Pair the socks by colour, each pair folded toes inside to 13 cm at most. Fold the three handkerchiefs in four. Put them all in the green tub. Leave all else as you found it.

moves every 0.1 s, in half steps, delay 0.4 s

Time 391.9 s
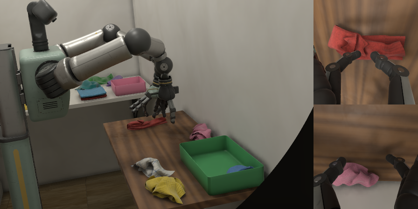C516 R497646705499600501463499593079t500451645i523601631m500548647r477601631e475551638 L477657761468595496593532519018t500519645i523399630m500483647r477404635e435556788

L449482491496520483500t500501500m500499500r500496497
L445486490496522483500t500504500m500496500r500496496
L447492490498522485500t500500499m500500499e463482538
L451496489499518487500t500503500m500497500r500496496e470486529
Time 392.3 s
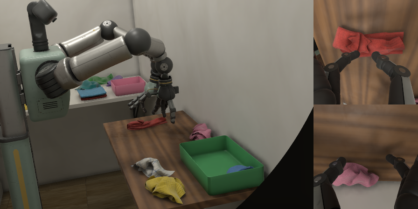C516 R497646705499600501463499593079t500451645i523601631m500548647r477601631e475551638 L474653760474597498596526510023t500521645i523399630m500480647r477403634e430551795

L457502491499514487500t500504500m500496500r500496496e477496523
L461506492501512490500r500496496e482498522
L465508491501510490500t500501500m500499500
L469510492501508490500t500502500m500499500
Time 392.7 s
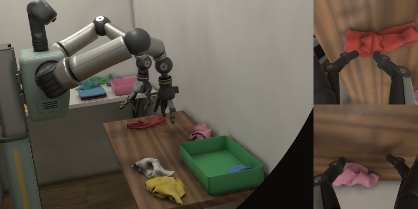C516 R497646705499600500463499593079t500451645i523601631m500548647r477601631e475551638 L463650759486599499599513494027t500523645i523399630m500478647r477401633e421547805

L471512492500508492500
L475512493500508494500
L481510495499506496500r500496496
L488506497
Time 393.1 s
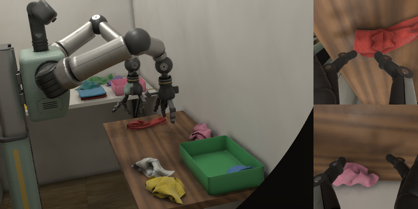C516 R497646705499600501463499593079t500451645i523601631m500548647r477601631e475551638 L455652757495600500599505486034t500526645i523399630m500475647r477401633e417547809

L496500499501500498500
L498498499
Lr500496496
L498500499
